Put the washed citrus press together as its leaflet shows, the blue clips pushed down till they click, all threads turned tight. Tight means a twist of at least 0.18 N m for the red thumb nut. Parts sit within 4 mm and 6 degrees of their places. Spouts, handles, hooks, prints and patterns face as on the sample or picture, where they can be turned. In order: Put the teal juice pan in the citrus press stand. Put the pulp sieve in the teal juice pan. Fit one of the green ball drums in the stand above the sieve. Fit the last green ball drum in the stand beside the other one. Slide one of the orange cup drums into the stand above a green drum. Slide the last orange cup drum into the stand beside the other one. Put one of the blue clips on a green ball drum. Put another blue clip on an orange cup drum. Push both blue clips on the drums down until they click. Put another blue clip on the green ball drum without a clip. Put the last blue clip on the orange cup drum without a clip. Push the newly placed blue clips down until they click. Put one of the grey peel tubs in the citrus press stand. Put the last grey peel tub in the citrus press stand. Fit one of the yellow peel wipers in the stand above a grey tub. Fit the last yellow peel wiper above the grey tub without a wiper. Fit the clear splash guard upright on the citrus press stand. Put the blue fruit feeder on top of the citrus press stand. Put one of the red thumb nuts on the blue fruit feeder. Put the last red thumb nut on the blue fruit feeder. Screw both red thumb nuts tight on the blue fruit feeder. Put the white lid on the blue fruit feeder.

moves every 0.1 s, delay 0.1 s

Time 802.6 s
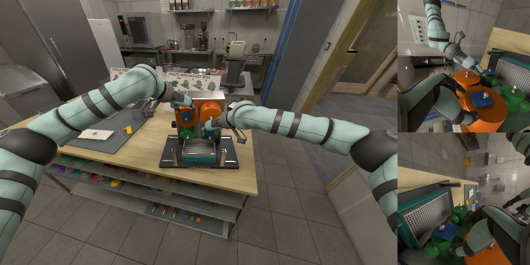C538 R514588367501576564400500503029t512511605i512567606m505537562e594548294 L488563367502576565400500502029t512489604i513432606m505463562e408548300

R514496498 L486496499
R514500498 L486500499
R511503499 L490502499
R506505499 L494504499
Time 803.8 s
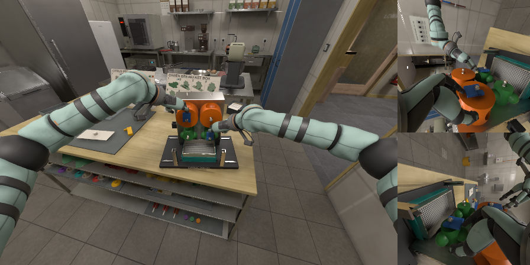C538 R521591369500575566400498503029t512511605i511568605m505537562e599551294 L481566369502576565400501502029t512489604i511431605m505463562e404552299

L500516504i503503500
Ri504499501 Li504503501
Li504504501
R500516502i505500502 Li505505501
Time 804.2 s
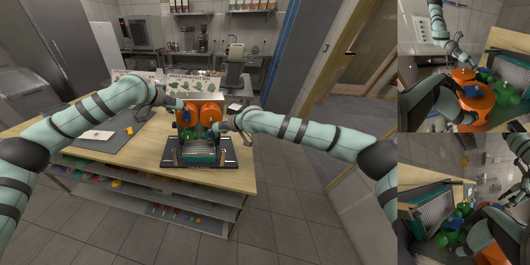C538 R521591369499575566400496503029t512511605i511568604m505537562e599552295 L481566370504575566400504502029t512489604i511430604m505463562e404553300

Li505505501
Ri505499502
Ri506499502 L500516504i506506502
L500517505
hold
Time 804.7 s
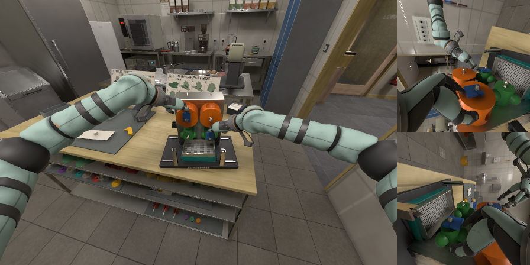C538 R521591369499575566400496503029t512511605i511568605m505537562e599552295 L481566370504575566400504502029t512489604i511431605m505463562e403553300

Ri507499501 L500518505i507506501
hold
Ri508499500 Li507507500
Li508507500
hold
Ri509498501
R499511502 L499513504i508508501
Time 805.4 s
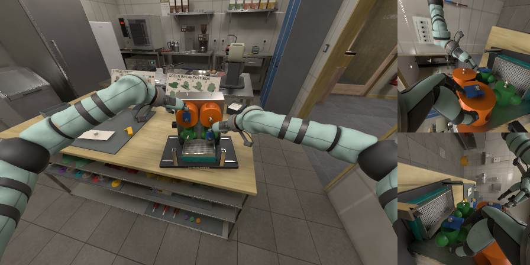C538 R521591369499575566400496503029t512511605i511568605m505537562e599552295 L481566370504575566400504502029t512489604i511431605m505463562e403553300

R499502501 L499503503i509508501
R500493491497500496500i509497501 L499494494
R501486474497500497500 L497487476498499504500
R506484462496503499500 L493485463496496502500i505507500
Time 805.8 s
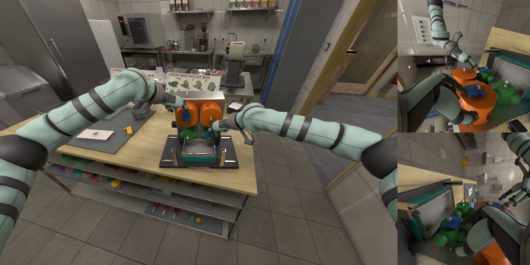C538 R521589366500576565400497504029t512511605i516568606m505537562e600549291 L481564367503576565400502502028t512489604i515433606m505463562e403550297

R514486462493508501500i496500500 L488486462492492499500i497498500
R520492467490511503500i494502500 L484493468489490497500i494494499
R523497475488512504500i494502500 L483498476488489496500
R523500480488513505500 L483500481488488496500i496496499
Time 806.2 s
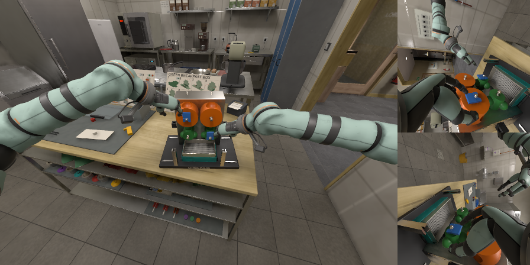C538 R527585352505582557401496514029t512511605i516567606m505537562e609543285 L476560353498582557400503491026t512489604i516436606m505463562e395544291

R523500479488513505500 L483500482488487496500i498498500
R523499478489512504500 L482499480489488496500
R522499477489512504500 L482498478489488496500
R522499477489513505500 L482499478488488496500
